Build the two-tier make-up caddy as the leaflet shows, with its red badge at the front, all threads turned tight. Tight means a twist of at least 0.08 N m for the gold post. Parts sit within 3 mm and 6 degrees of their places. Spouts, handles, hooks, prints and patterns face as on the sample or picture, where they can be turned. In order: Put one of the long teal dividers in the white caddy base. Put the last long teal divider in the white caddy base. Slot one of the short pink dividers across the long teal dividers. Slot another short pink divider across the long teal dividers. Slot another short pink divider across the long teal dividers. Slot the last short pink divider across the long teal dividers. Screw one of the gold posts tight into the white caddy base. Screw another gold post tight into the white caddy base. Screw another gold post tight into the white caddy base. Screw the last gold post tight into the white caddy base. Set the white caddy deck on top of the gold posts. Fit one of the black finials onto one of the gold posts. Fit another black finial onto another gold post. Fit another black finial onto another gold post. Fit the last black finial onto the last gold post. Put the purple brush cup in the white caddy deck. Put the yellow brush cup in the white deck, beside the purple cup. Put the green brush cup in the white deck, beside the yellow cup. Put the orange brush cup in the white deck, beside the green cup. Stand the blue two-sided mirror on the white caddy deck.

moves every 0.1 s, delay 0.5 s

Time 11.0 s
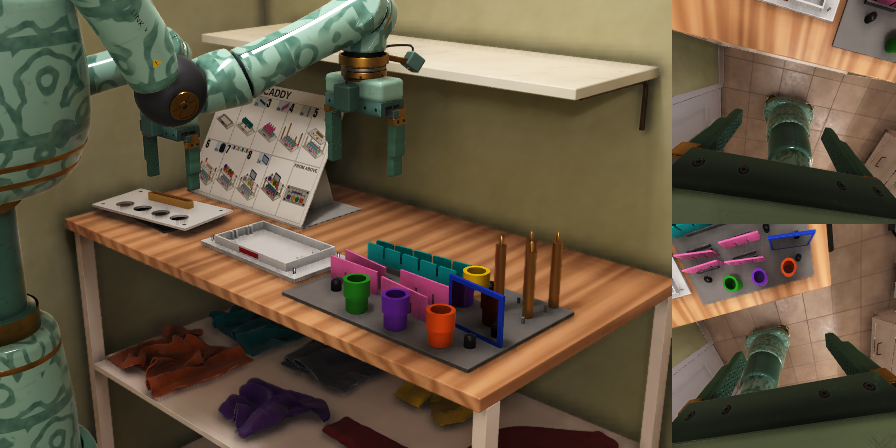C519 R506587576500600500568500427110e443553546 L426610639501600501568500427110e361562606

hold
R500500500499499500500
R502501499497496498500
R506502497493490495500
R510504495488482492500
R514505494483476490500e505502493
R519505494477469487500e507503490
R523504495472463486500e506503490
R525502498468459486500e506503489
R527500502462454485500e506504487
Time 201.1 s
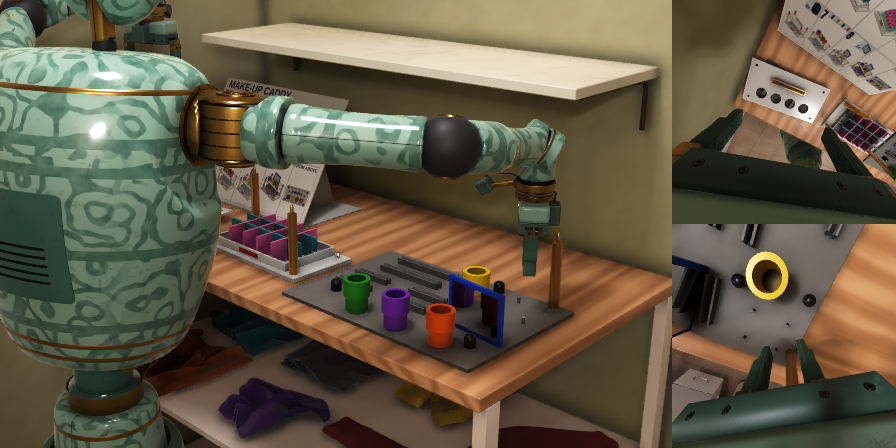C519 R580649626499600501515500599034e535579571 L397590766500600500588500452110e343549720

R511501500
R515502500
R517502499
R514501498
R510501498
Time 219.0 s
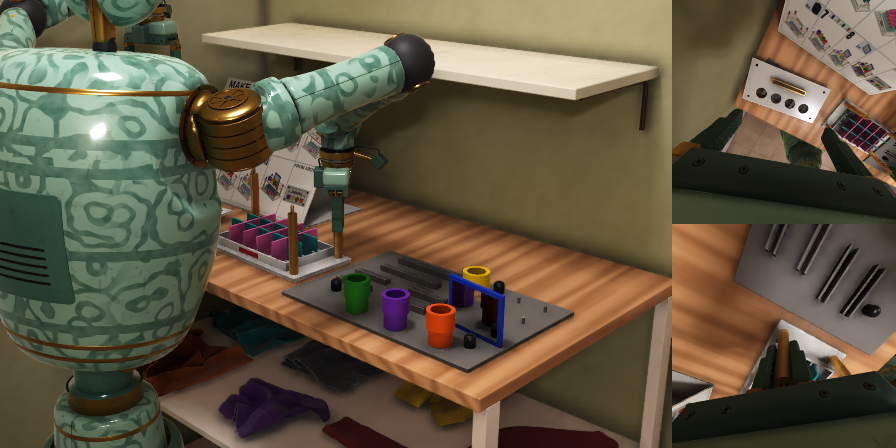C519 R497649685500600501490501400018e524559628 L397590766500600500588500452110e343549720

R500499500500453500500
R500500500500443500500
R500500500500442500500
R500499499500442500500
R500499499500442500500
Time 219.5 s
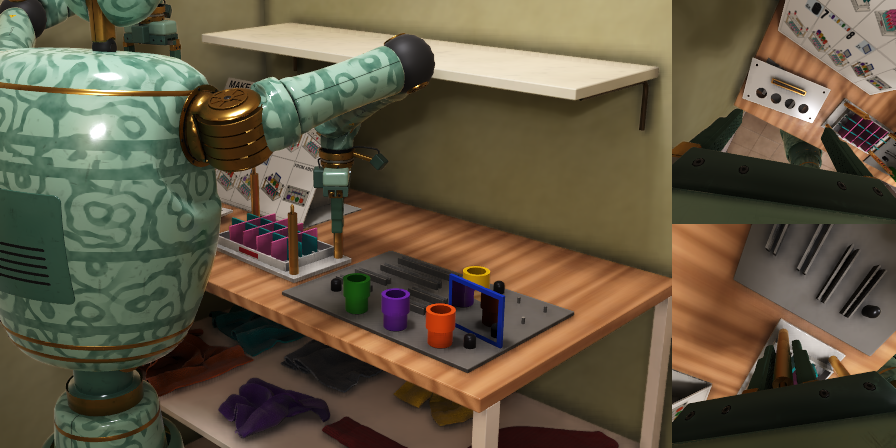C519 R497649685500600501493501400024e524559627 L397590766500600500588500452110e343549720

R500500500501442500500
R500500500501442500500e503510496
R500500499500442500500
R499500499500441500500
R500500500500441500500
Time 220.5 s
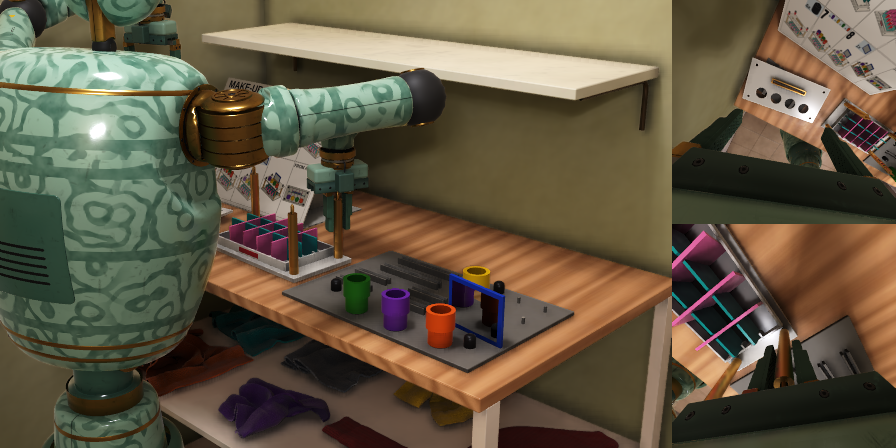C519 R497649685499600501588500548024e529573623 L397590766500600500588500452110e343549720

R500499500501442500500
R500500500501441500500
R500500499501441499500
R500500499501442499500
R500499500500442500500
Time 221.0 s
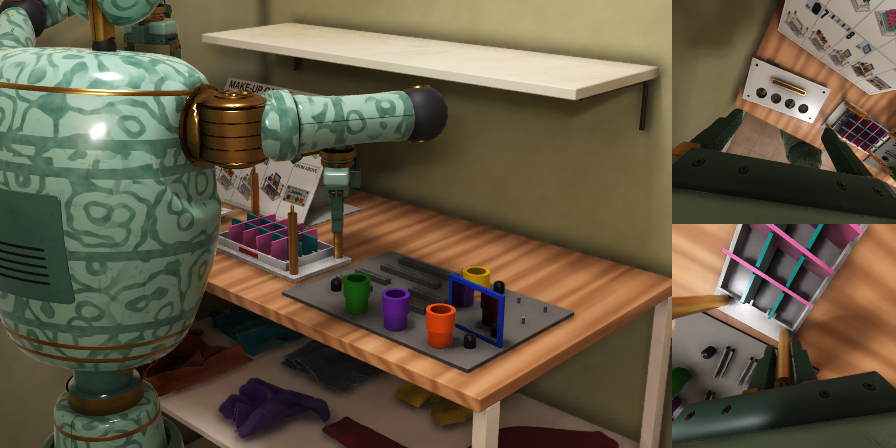C519 R497649685499600501496499600024e529578622 L397590766500600500588500452110e343549720

R500499500500446500487
R499500499500465500500
hold
hold
R499500499500504500500
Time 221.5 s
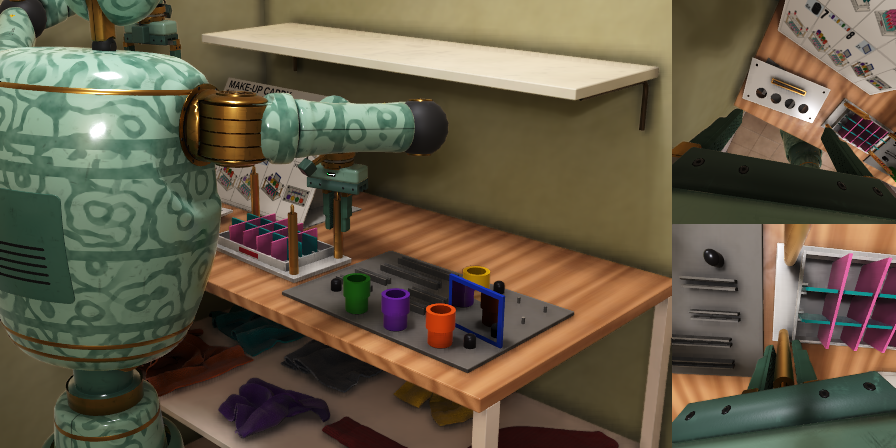C519 R497649685500600501408499540024e530584620 L397590766500600500588500452110e343549720

R499500499500525500500
R499500499500547501504
R499500499500557501500e501488502
R499500499500559500500
R499500499500559500500
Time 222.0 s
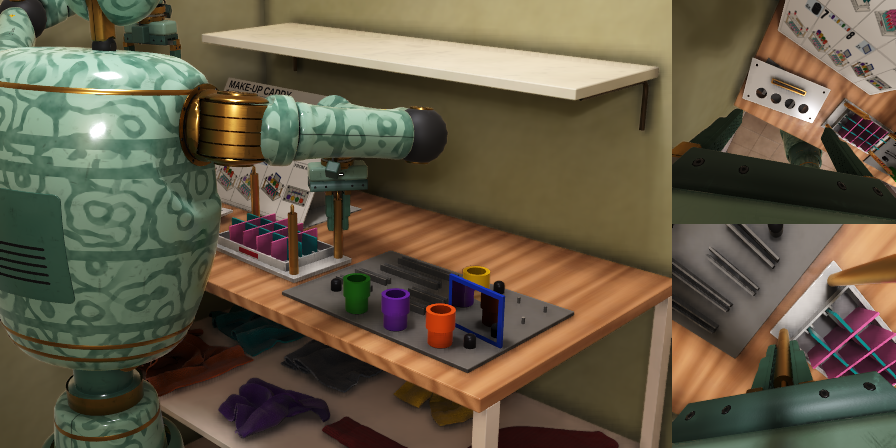C519 R497649685500600501401500489017e529587620 L397590766500600500588500452110e343549720

R499500499500559501500
R499500499500559501500
R499500499500559500500
R499500500499558500500
R499500500500559501500
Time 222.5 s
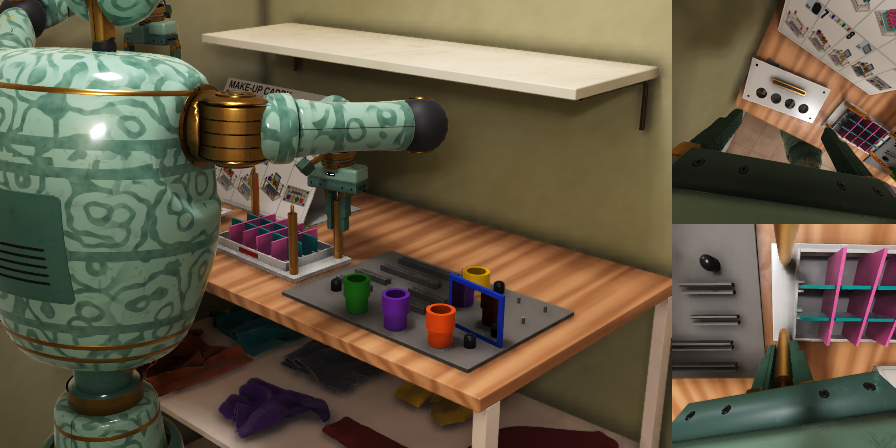C519 R497649685500600501424500564017e530582621 L397590766500600500588500452110e343549720

R499500500500559500500e499487502
R499500500499558500500
R499500500500559500500
R499500500500559500500
R499500500500558501500
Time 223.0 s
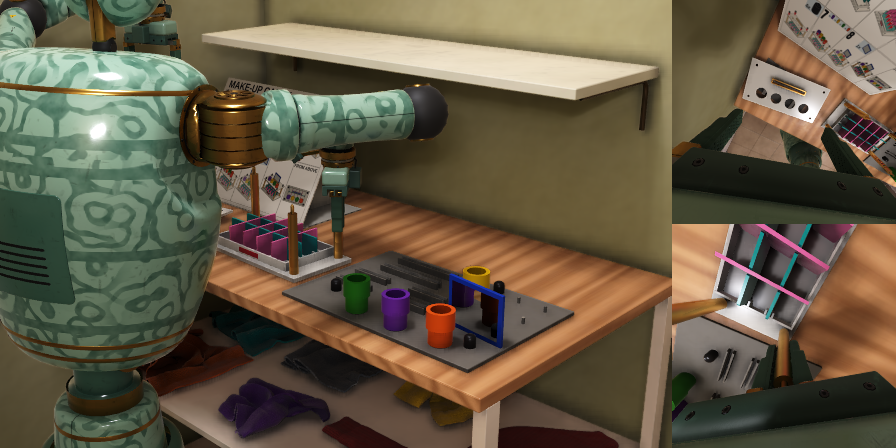C519 R497649685500600500525500597017e529577622 L397590766500600500588500452110e343549720

R499500500500558501500
R499500500499558501500e496487505
R500500500500558501500
R500500500500558500500
R500500500499558500500
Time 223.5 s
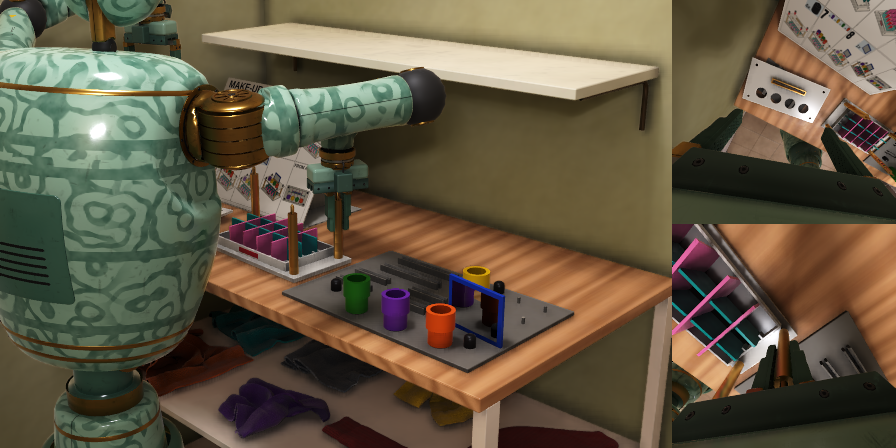C519 R497649685500600501598500520017e528571624 L397590766500600500588500452110e343549720

R500500500500559501500
R500500500500554500500
R500500500500534500500
hold
R500500499500502500500
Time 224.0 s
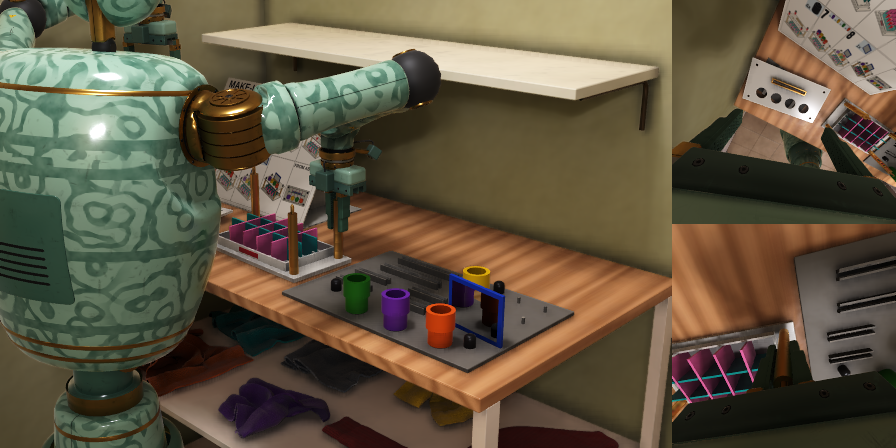C519 R497649685500600501562501421017e527564626 L397590766500600500588500452110e343549720

hold
hold
R500500499500499500510
R500500499500499500507
R500500500500500500500
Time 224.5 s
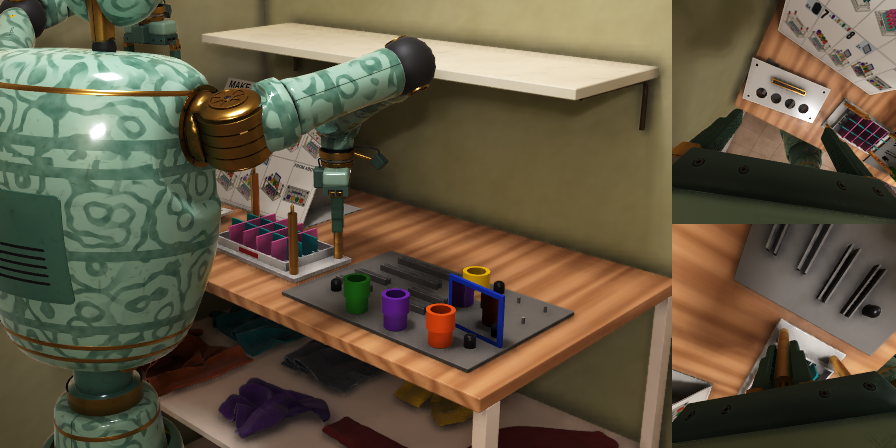C519 R497649685500600501491501400017e525560627 L397590766500600500588500452110e343549720

hold
R499499500500496500500
R499499499500477500500
R500500499500456500500
R500500500500447500500e505510495
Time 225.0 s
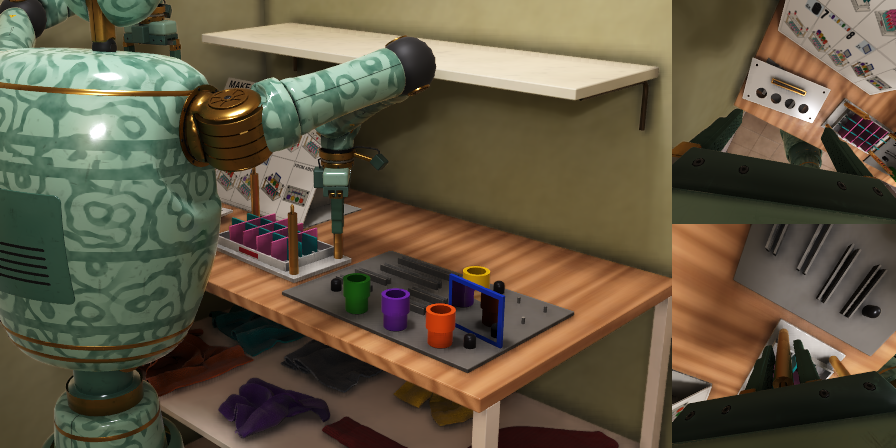C519 R497649685500600501492501400026e525560627 L397590766500600500588500452110e343549720

R500500500500446500500
R500499500500446500500
R500499499501445500500
R500500499501446500500
R500500500500446500500
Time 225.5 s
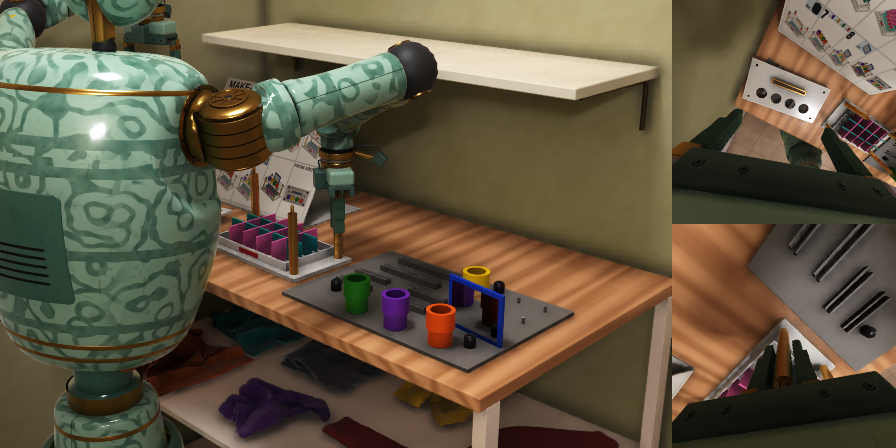C519 R497649685500600501526501403024e526562626 L397590766500600500588500452110e343549720

R500499500500445500500
R499499500500445500500e502507497
R499500500500445500500
R500500500501446500500
R500500499501446500500
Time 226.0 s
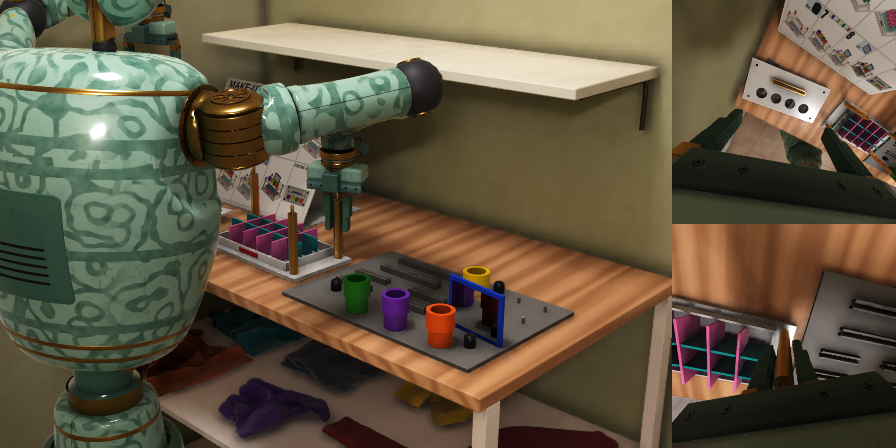C519 R497649685500600501596501473024e528569624 L397590766500600500588500452110e343549720

R500499499500445500500
R500500500500445500500
R499500500501446500500
R499499499501446500500
R500499499501446499500e500506499
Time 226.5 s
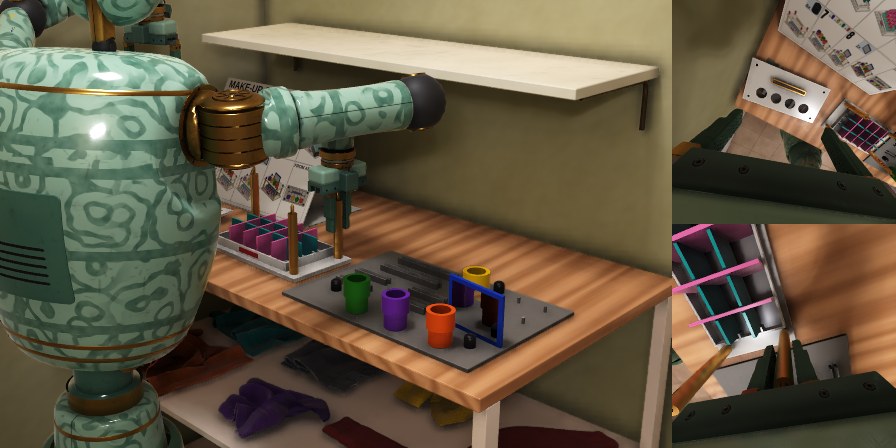C519 R497649685499600501571500570024e529574623 L397590766500600500588500452110e343549720

R500500500501445500500
R500500500500445500500
R500500499500446500500
R500499500501449500476
R500499500501468500500
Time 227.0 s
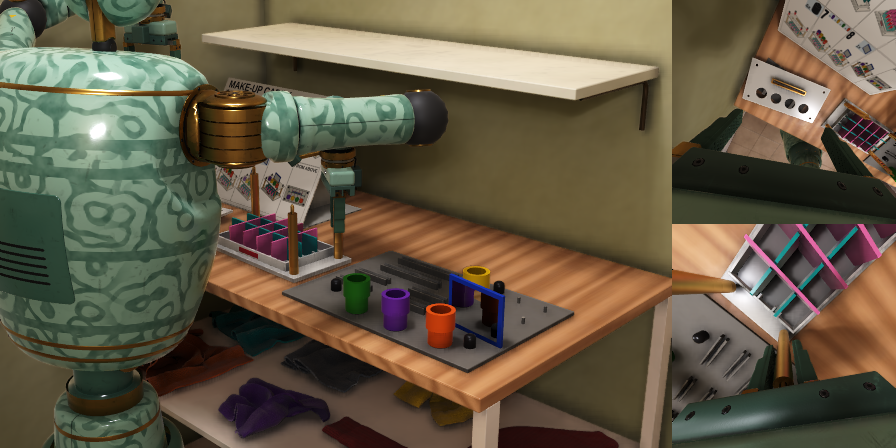C519 R497649685499600500475499597024e530580621 L397590766500600500588500452110e343549720

R499500499
R499500499500499500500
R499500499500504500500
R499500499500523500500
R499500499500543500500
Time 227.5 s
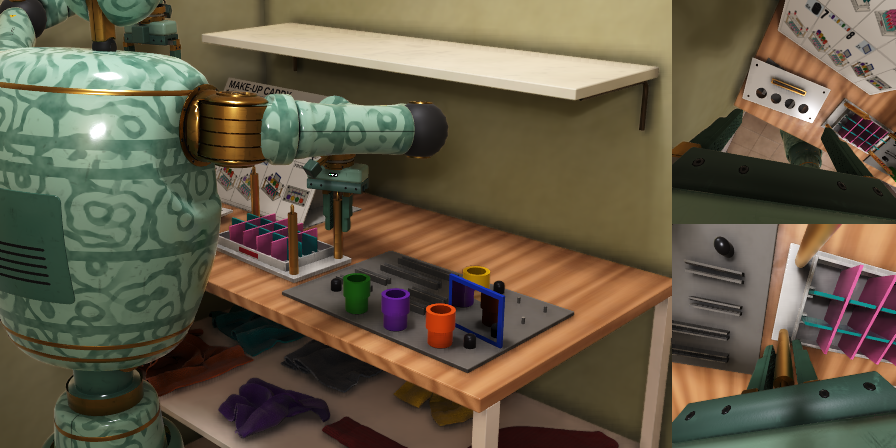C519 R497649685499600501404499529017e529585620 L397590766500600500588500452110e343549720

R499500499500552501500
R499500499500552501500e500488502
R499500499500553500500
R499500499500554500500
R499500499500553501500
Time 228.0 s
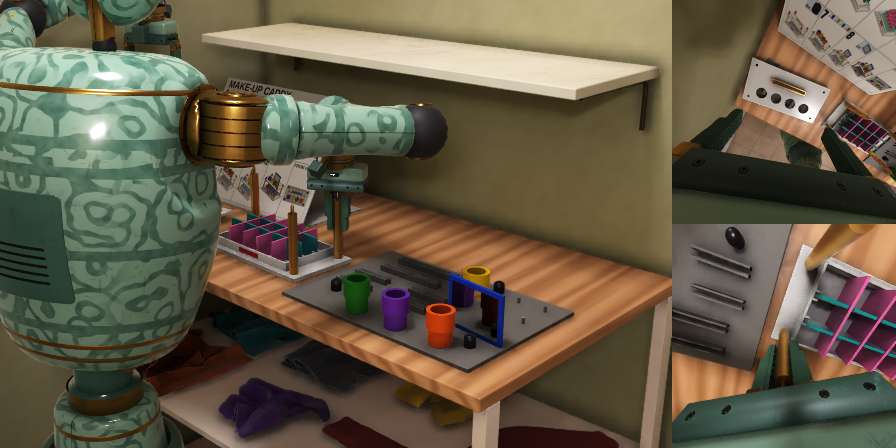C519 R497649685500600501406500533017e529585621 L397590766500600500588500452110e343549720

R499500499500553501500
R499500500500553501500
R499500500500553501500
R499500500500553501500
R499500500500552501500
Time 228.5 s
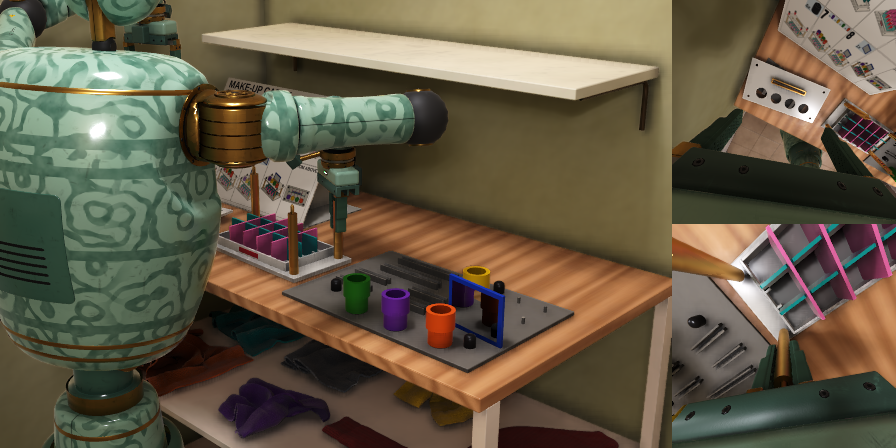C519 R497649685500600501477499597017e529579621 L397590766500600500588500452110e343549720

R499500500500553501500e497488505
R499500500500553500500
R499500500500554500500
R499500500500553501500
R499500500500553501500
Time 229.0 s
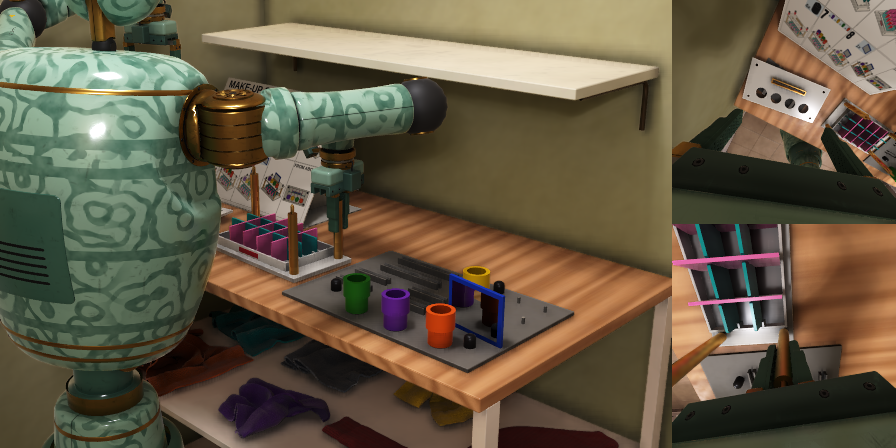C519 R497649685500600501570500571017e529575622 L397590766500600500588500452110e343549720

R499500500500552501500
R500500500500553501500
R500500500499552501500
R500500500499543501500
R500500500500532500500
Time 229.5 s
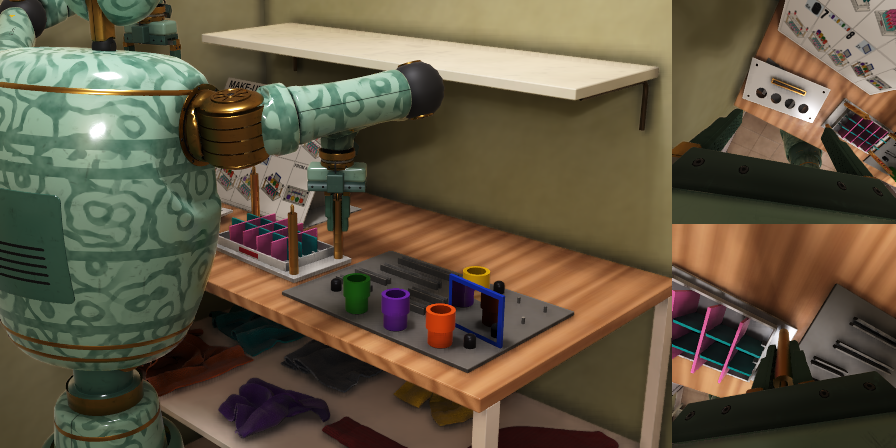C519 R497649685500600501597500478017e528569624 L397590766500600500588500452110e343549720

R500500500500517500500
R499500499500506500500e498496502
hold
hold
R500500500500500500512
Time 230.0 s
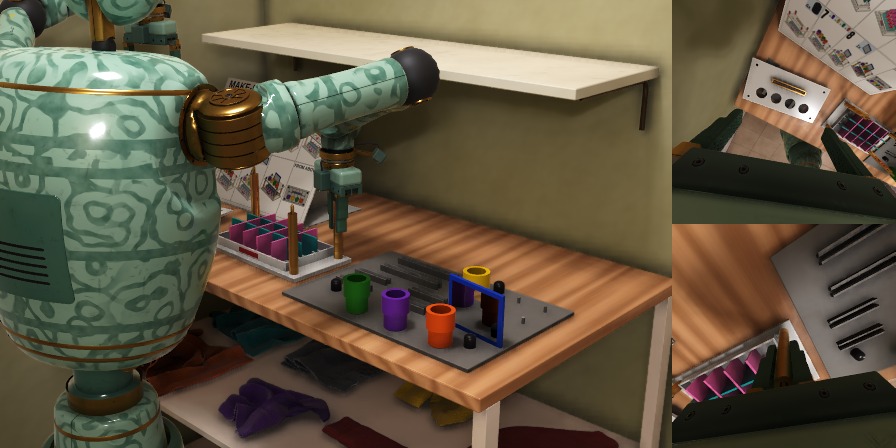C519 R497649685499600500540500408018e526564626 L397590766500600500588500452110e343549720

hold
hold
hold
hold
hold
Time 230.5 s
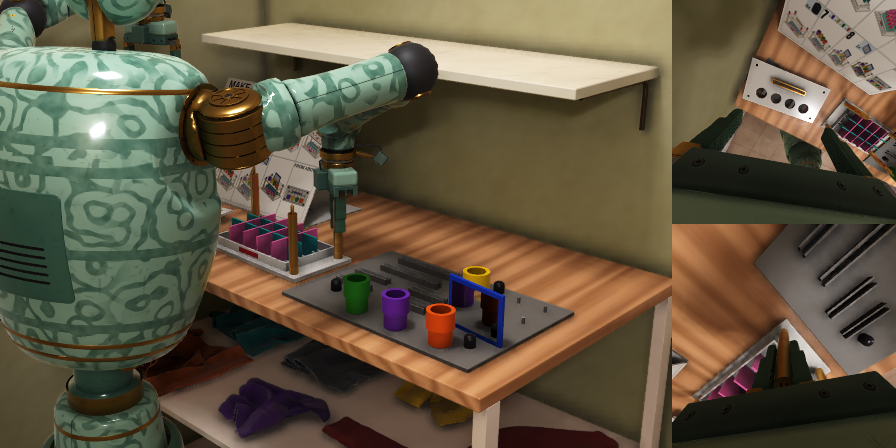C519 R497649685499600500526501403017e526562626 L397590766500600500588500452110e343549720

R500491499 L500506500500505500500
R500481499 L501513500500511500460
R499471499 L502521500500518500460
R500464500 L502528501500523500460
R500463500 L503532501500527500471
R501466499 L503535501500530500500
R508475496 L503536500500530499500
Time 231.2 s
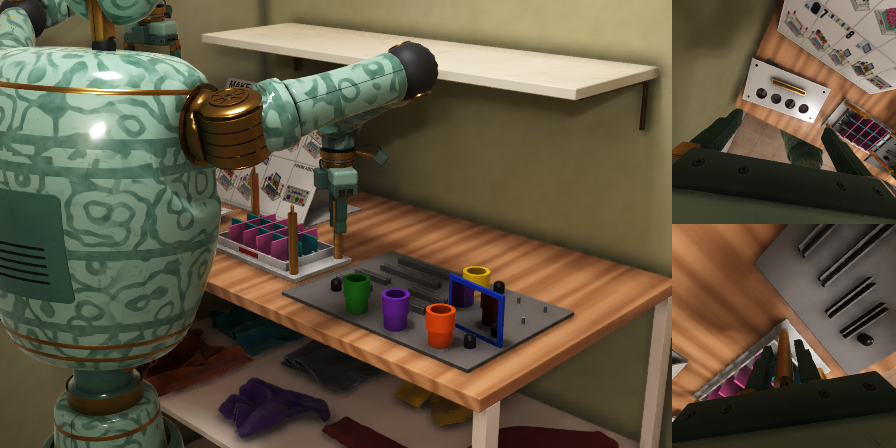C519 R497648685499600500526501403029e526561626 L397591766500600500586500449110e343550720

R515484491500500499500 L502535500500529500500
R523494485500501499500 L503535500500530500500
R529503479 L503535499500530500500
R532512473 L502535499500530500500
R531519469e517523463 L502535499500530499500
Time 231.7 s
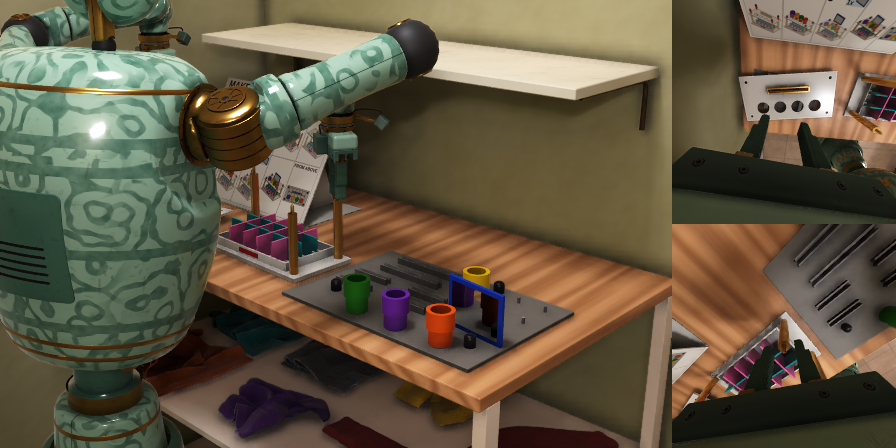C519 R497630685499600501526501403029e525552622 L399607767499600500555500417040e342561723

R531522467e515527463 L501535499500530499500
R530521468 L501534499500529500500
R527519471499499500500 L501532499501527500500
R523517474 L500528499501524499500
R517513480e502516479 L500521499500519499500
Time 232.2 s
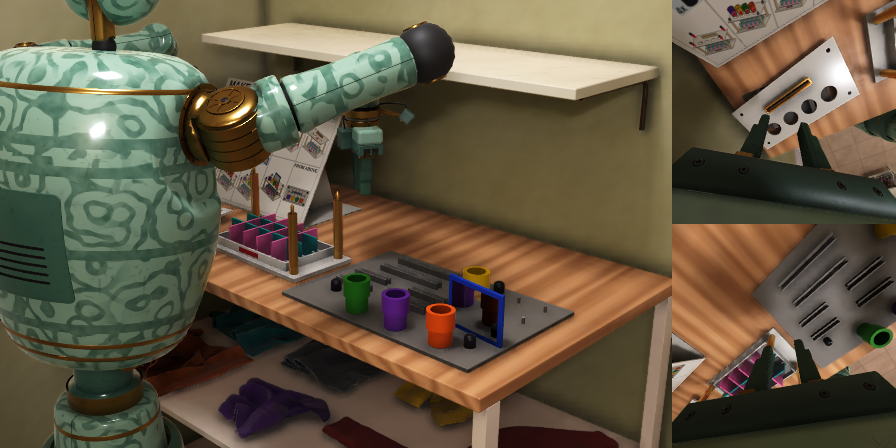C519 R510628675500600501525501403029e531553608 L401627767499600500501500400040e342575724

R511508487e501511487 L500513499500512500500
R506504494e500504495 L500507499500506500500
Re500500500
hold
hold
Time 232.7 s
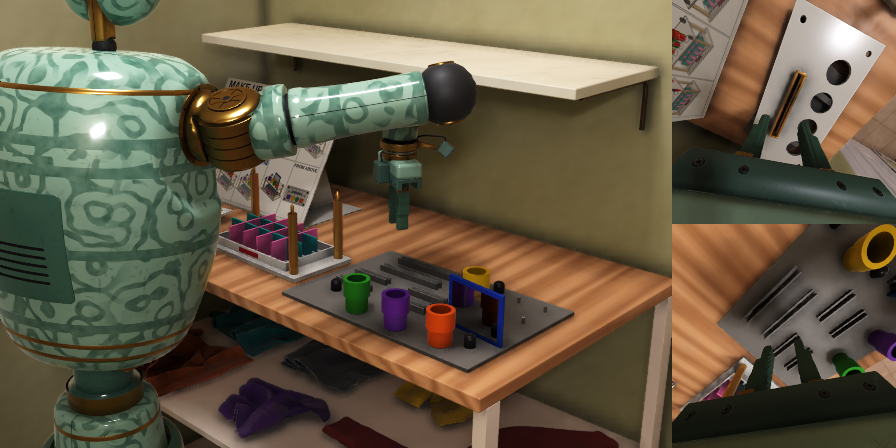C519 R526640659499600500526500403029e536565590 L401645766500600500450500413040e343587723

hold
hold
hold
L500498500
hold
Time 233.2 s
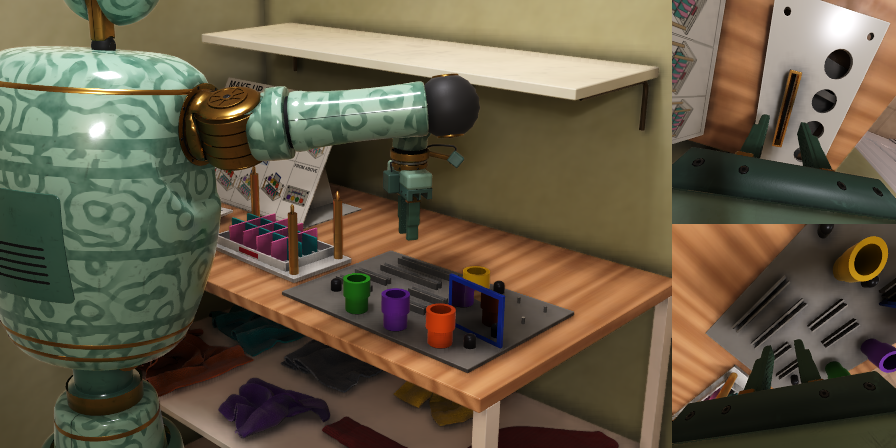C519 R529642655500600500526500403029e536568586 L401649766500600500440500420040e343590723

hold
hold
L501506498501500500500
L502513497
L501518497
L500520498
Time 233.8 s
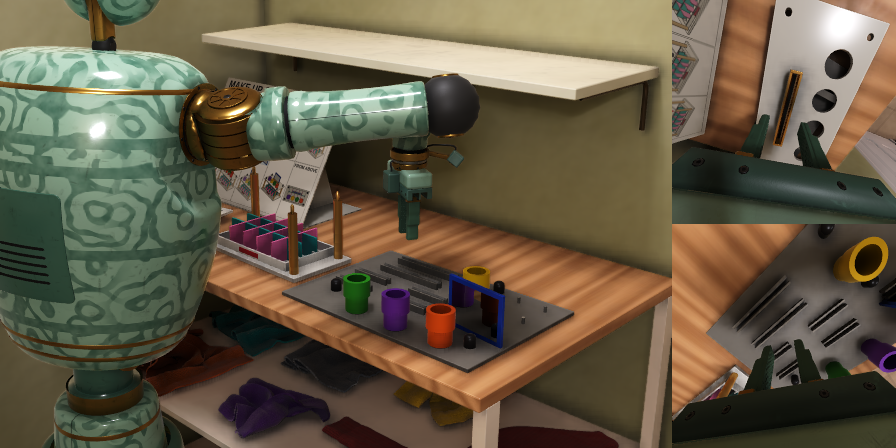C519 R529642655500600500526500403029e536568586 L401649766500600500440500420040e343589723

L500518499
L500514499
L499506500
hold
hold
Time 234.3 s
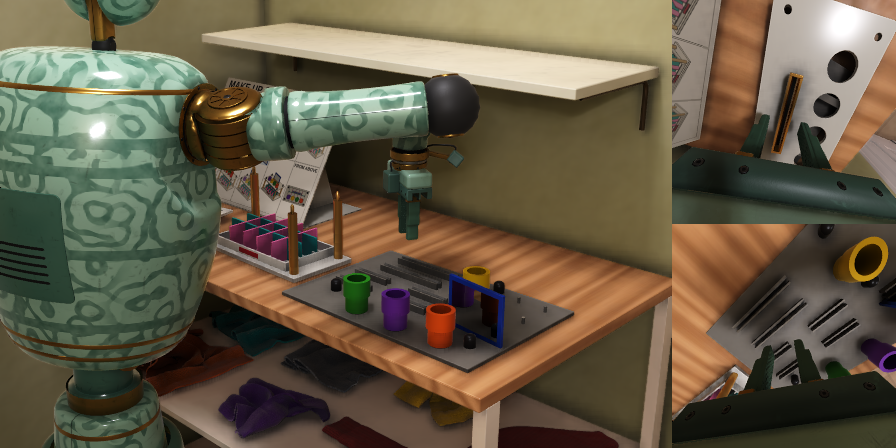C519 R529642655500600500526500403029e536568586 L402654765500600500440500420040e344592723

L500499500500501500460
hold
hold
L500500499
hold
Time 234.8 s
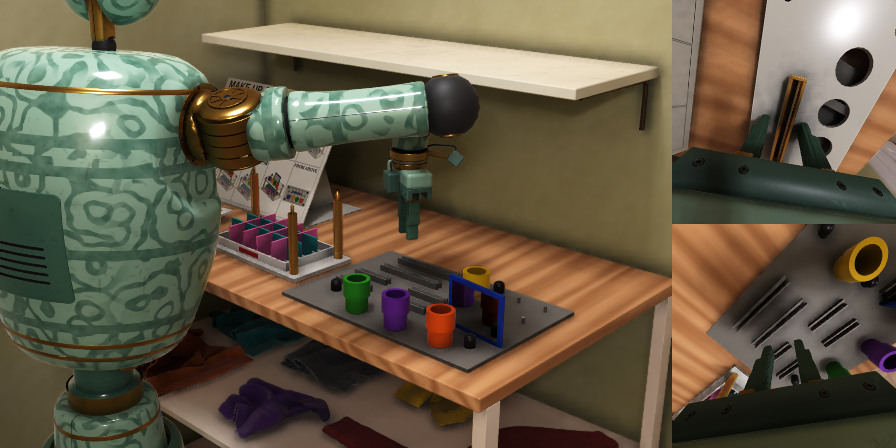C519 R529642655500600500526500403029e536568586 L402660765500600500440500420040e344595722

hold
L501490499
L502479498499501499500
L506465495498502498500
L511455492497504497500
L516449489496505497500
L519449486496505498500e509473505
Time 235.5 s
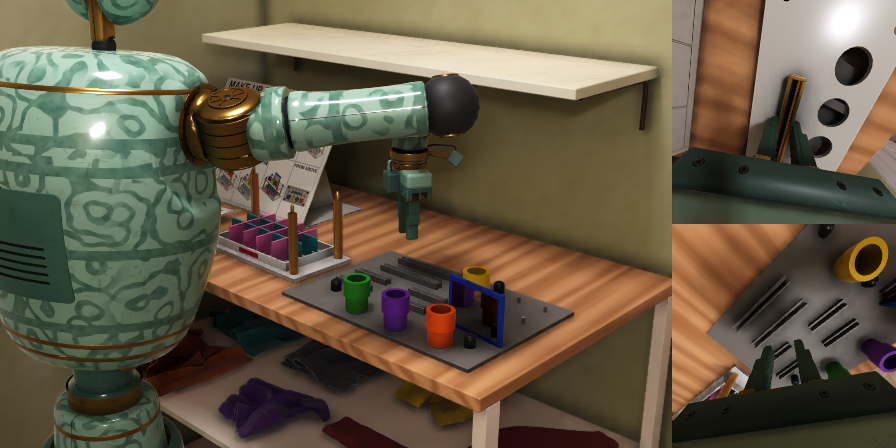C519 R529642655500600500526500403029e536568586 L402660765500600500440500420017e344595722

L524454480497505499500e512474504
L530460475498505499500e517478503
L536470470498504499500e522483502
L539479467499504500500e524487500
L541486465e528490499
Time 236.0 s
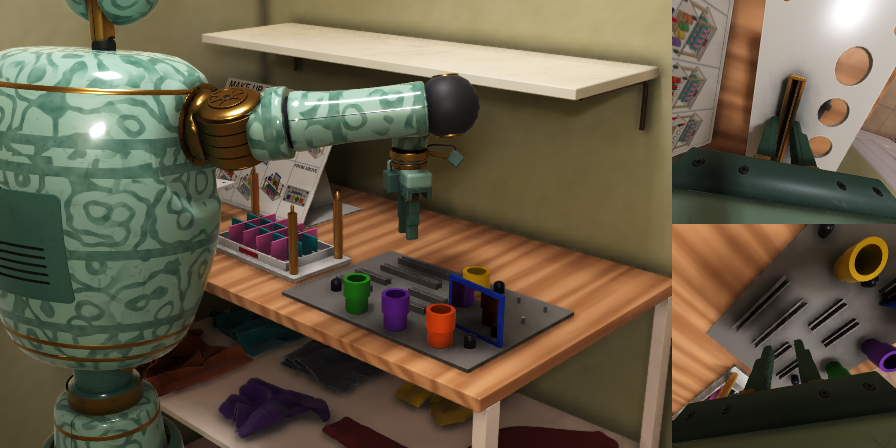C519 R529642655500600500526500403029e536568586 L407641762504600496436500423017e344587724

L541491464500502500500e530492498
L540496463501502501500
L541497463501502501500
L540498463501502501500
L540499463502501501500
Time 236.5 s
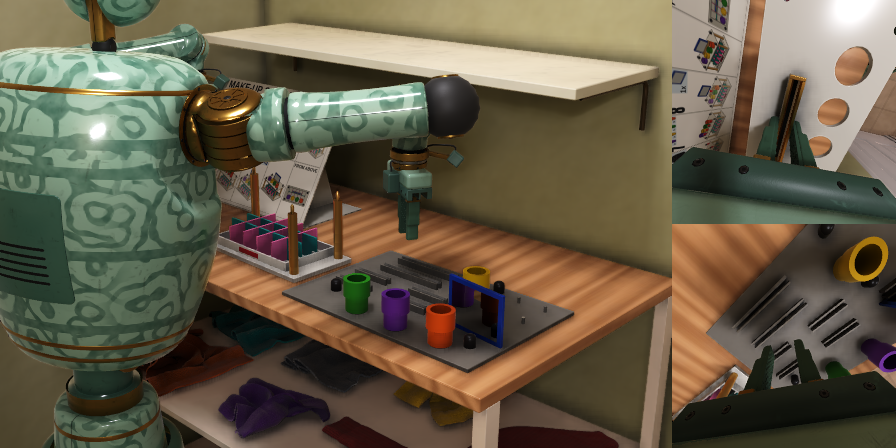C519 R529642655500600500526500403029e536568586 L424623748505600493429498429017e354576725

L540499463502501501500
L538499463502501501500
L536500465502501501500
L532502469503501501500
L523505477502501501500
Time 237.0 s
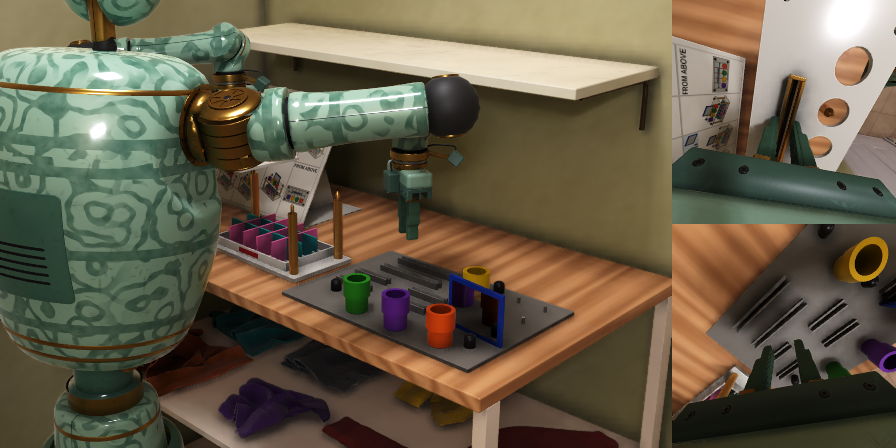C519 R529642655500600500526500403029e536568586 L446621728503600494427498431017e373572722

R499499499 L513505485501501500500
L505503493
L501500498
hold
hold
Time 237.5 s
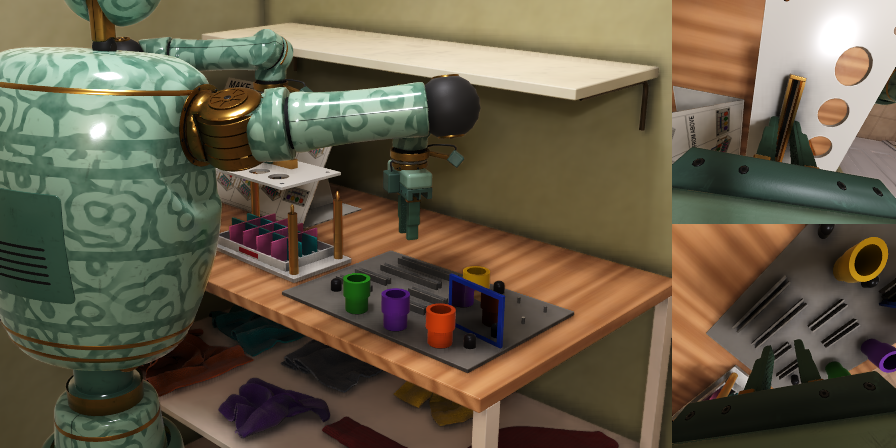C519 R529642655500600500526500403029e536568586 L466622708500600499426499433017e394570713

hold
L498500499
L498503499
L499504499
L499503498
L499503498
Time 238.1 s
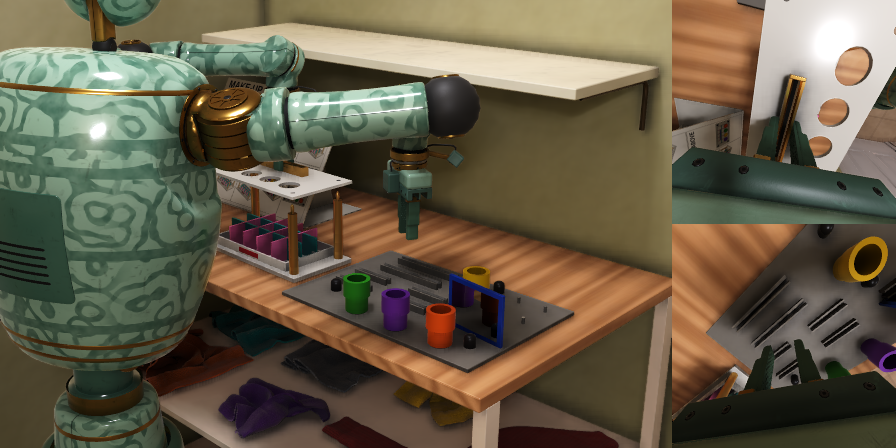C519 R529642655500600500526500403029e536568586 L470624704500600500426500433017e398571710

L499504499
L499504499
L499504499
L499504500500499501500
L500504500
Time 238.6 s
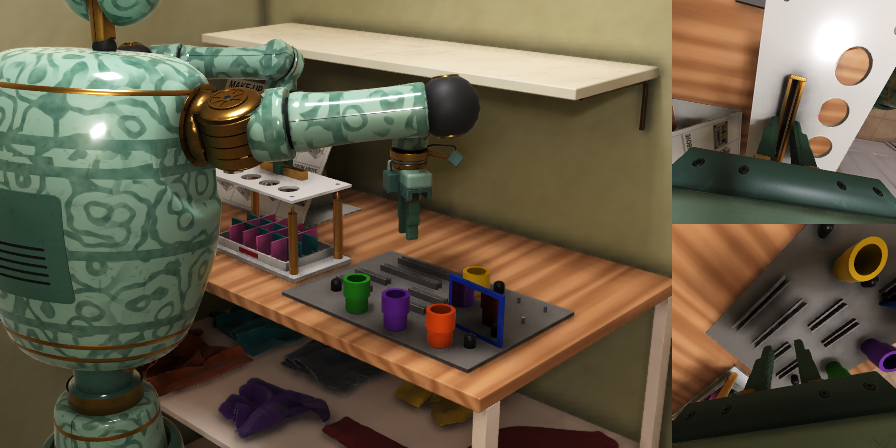C519 R529642655500600500526500403029e536568586 L470626704500600500426500433017e398573710

L500503499
L499503500
L499504500
L500504499
L500504499
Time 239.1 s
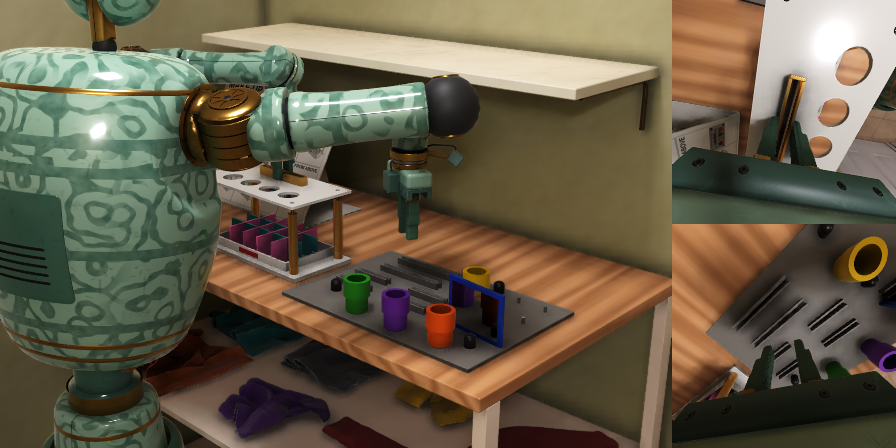C519 R529642655500600500526500403029e536568586 L470629704500600500426500433017e398574710

L499504500
L499502500
hold
hold
L500499500500500500500
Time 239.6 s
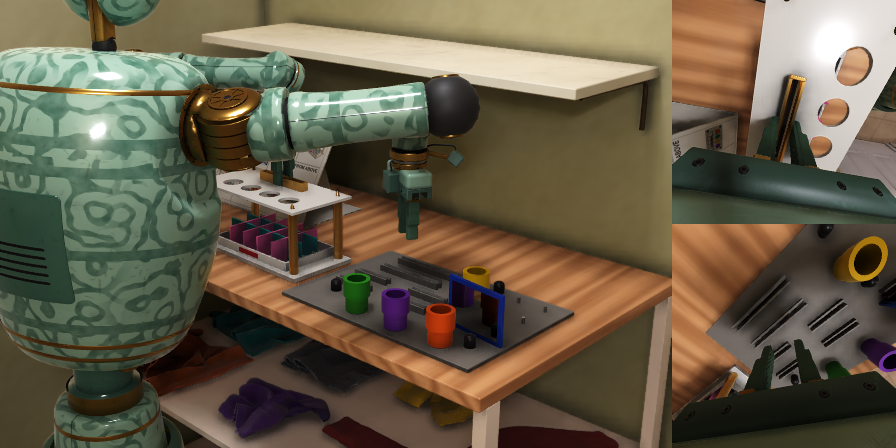C519 R529642655500600500526500403029e536568586 L470631704499600500426500433017e398576710

hold
hold
hold
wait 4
L500499500500500500510
hold
